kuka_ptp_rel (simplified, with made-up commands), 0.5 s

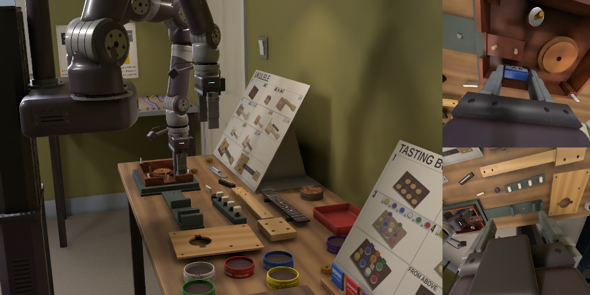R joints -38 24 27 102 0 28 38, 349 38 256, 0 0 -100, 0 -100 0, 94. L joints 25 59 29 103 0 -11 -24, 315 306 40, 0 0 -100, -1 100 0, 53. Torso joints 860. Base. Camera -4 -1408 549, 25 94 -24, 96 -27 -3

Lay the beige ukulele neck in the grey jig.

R: PTP_REL {A1 -0.04, A2 0.13, A3 -0.06, A4 -0.16, A5 -0.03, A6 0.14, A7 0.07}
L: PTP_REL {A1 4.36, A2 -15.20, A3 -4.37, A4 8.80, A5 3.68, A6 10.56, A7 26.06}
